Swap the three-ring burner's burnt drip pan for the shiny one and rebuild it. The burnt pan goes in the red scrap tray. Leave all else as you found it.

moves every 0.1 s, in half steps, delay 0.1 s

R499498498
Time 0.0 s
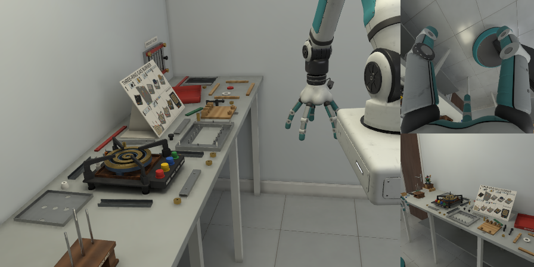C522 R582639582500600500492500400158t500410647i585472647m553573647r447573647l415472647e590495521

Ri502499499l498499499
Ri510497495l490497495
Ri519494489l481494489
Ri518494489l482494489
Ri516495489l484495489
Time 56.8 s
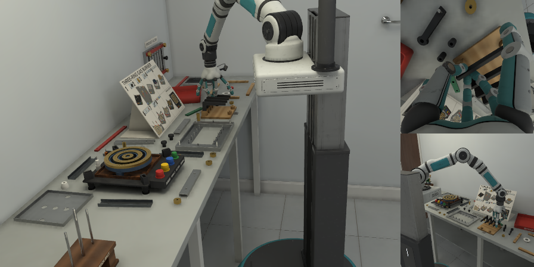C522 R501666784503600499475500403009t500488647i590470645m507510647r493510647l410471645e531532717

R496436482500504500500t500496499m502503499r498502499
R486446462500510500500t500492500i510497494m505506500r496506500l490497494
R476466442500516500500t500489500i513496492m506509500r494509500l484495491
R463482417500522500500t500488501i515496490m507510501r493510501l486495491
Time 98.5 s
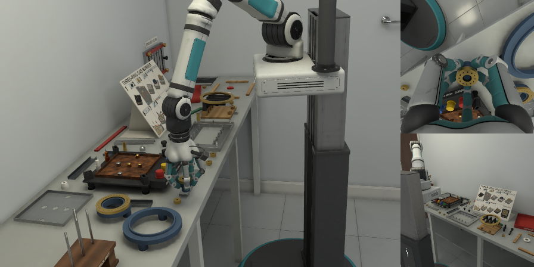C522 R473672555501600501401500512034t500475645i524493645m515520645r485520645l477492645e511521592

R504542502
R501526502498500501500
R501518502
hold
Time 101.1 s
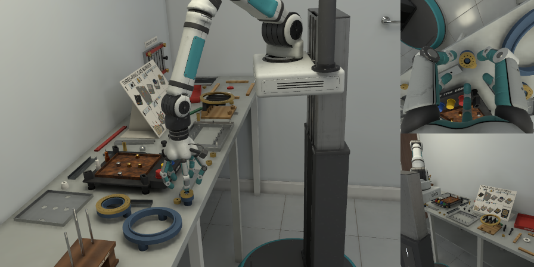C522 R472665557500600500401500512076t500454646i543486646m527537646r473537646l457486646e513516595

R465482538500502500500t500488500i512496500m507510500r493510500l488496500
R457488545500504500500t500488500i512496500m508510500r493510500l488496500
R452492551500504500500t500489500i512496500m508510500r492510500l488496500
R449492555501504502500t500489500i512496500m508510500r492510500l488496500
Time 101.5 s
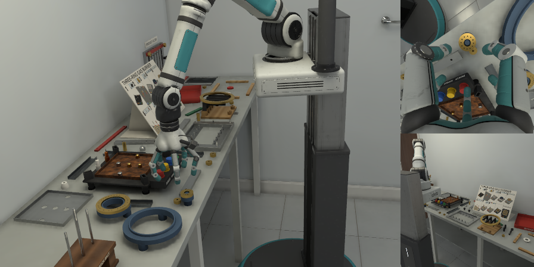C522 R464661565500600500401500514104t500439647i557481647m535548647r465548647l443481647e510514601

R448492553501504502500t500489500i512497500m507510500r493510500l489496500
R450492552501506502500t500488500i511497500m507510500r493510500l489497500
R451492554500506500500t500488500i511497500m507510500r493510500l489497500
R448492553500504500500t500488500i511496500m507510500r493510500l489497500
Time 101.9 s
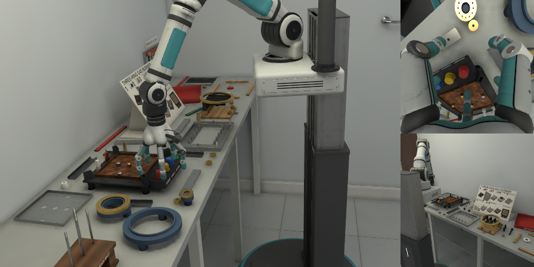C522 R452660576500600500402500518133t500426647i571477647m544560647r456560647l430477647e505515607

R448492553501504502500t500492501i511496500m507510500r493510500l489496500
R449492555501504502500t500490499i511496498m506509498r493509498l489496498
R451492554500504500500t500488496i510497496m506508496r494509496l489496496
R448492553500504500500t500487493i510497494m506508494r494509494l489497494
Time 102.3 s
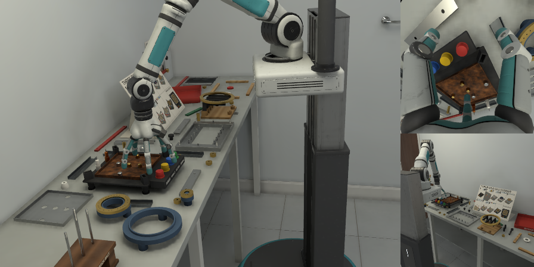C522 R439658589500600500402500521158t500411647i586472646m553573646r447573646l414472646e499517616

R448492553501506502500t500488493i511496493m507510493r493509493l489496493
R448492553t500487492i512496492m507510492r493510492l489496492
R450490552500504500500t500489491i512496491m508510491r493510491l488496491
R453490550498504501500t500489490i513496491m508511491r492511491l487496491
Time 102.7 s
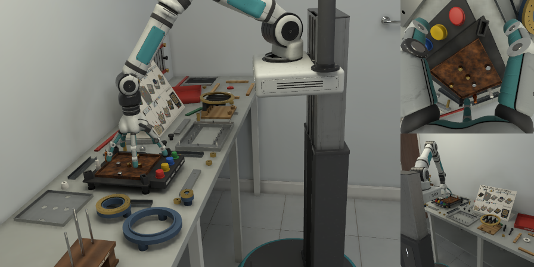C522 R429657599500600500403500524158t500397639i596469640m560582640r440582640l403468640e495519621

R458494547499504503500t500492492i511497493m507509493r494509493l489497493
R465498538501504502500
R475504527i503499498r498502498
R482512520
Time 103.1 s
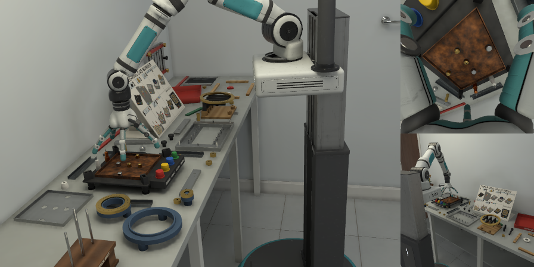C522 R420656608500600500404500527158t500386629i610464631m568593631r433593631l390464631e492523626

R488518515
R495520510
R499516506500502500500
R502508503
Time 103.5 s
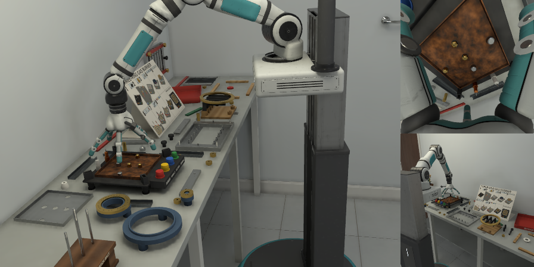C522 R416660612500600500404500527158t500385628i610464630m569594630r432593631l389464630e489527627

hold
hold
R501498502
hold
R503506501
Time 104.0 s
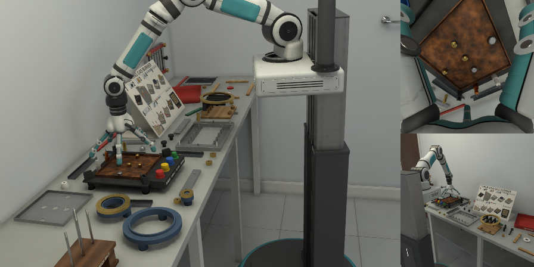C522 R416662612500600500404500528158t500385628i610464630m569594630r432593631l389464630e488528627

R503520501
R501534502
R500546500
R501552502
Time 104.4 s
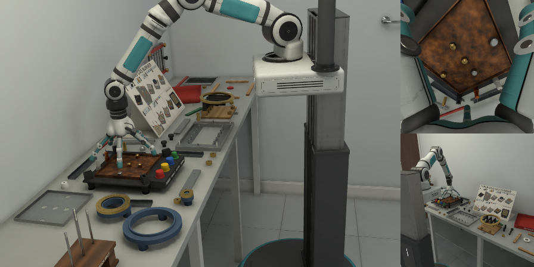C522 R416667612500600500404500528158t500385628i610464630m569594630r432593631l389464630e486533627

R501546502
R501536502
R504526502
R504516502
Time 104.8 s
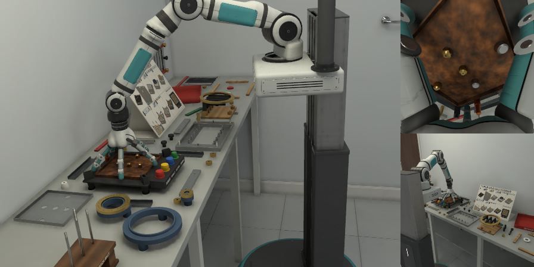C522 R416677612500600500404500528158t500385628i610464630m569594630r432593631l389464630e484540626

hold
Rm499500500l501500500
Rt500502501i498501501r501499501
Rt500505505i494502504m497496503r504495504l505501503
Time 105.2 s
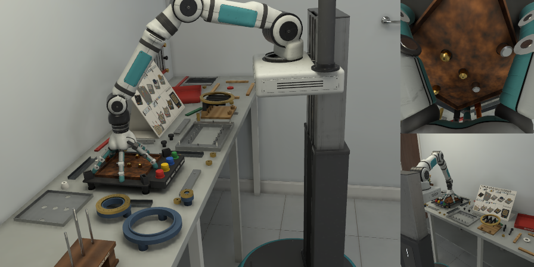C522 R416678612499600500404499528158t500385628i611464630m569594630r432593631l389464630e484540626

Rt500509508i491503506m495493505r506492506l508503505
Rt500511509i488504508m493491507r508490508l511504507
Ri488504508m492490508r508490508l512504508
Rt500502500i488504508m495493506r500501500l512504508
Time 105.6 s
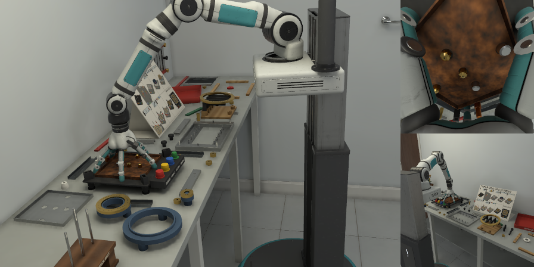C522 R416677612500600500404500528158t500389633i605466633m565590633r435589633l395466633e484540626

Rt500501500i489504508m501500500l512504509
Rr499501499l511504508
Rm501501499r499501499l510503507
Ri491503505l509503505
Ri492503505
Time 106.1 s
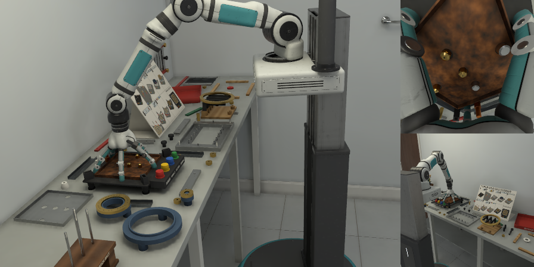C522 R416677611500600500404500528158t500389632i604466635m565591633r434591632l395466634e484540626

hold
Ri491503506l510503507
hold
hold
Rl509503506
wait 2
Ri502500498
Rl498499498
Rt500509505i491503506m493491507r507491507l508503505
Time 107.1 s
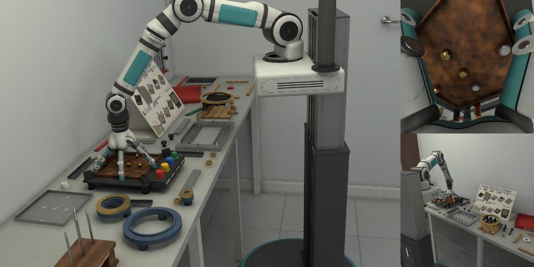C522 R416677612500600500404500528158t500389632i606466633m566591632r434591632l395466634e484540626

Rt500517509i478507512m486480513r514481513l520507511
Rt500523511i468511515m480472515r520473515l530510514
Rr517475514l530510514
Rt500523511i470510511m482473512r518474512l529510512
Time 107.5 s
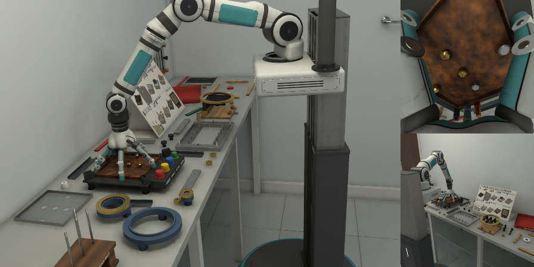C522 R416677611499600500404499528158t500391633i600467637m561587636r439587636l399467636e484539626

Ri471510511l529509512
hold
R507514503
R507506503
R507496503
R504480502
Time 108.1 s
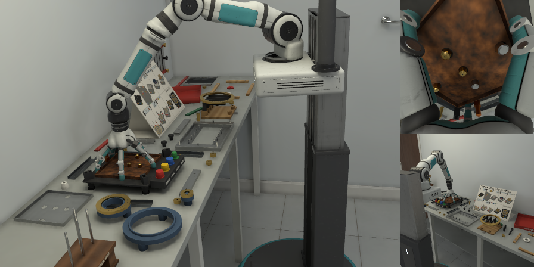C522 R416676611500600500404500528158t500391633i598468638m559586637r442587637l400468637e484539626

R504464502
R510446501i473508510m485473511r513474511l527508511
R520438497
R538448493
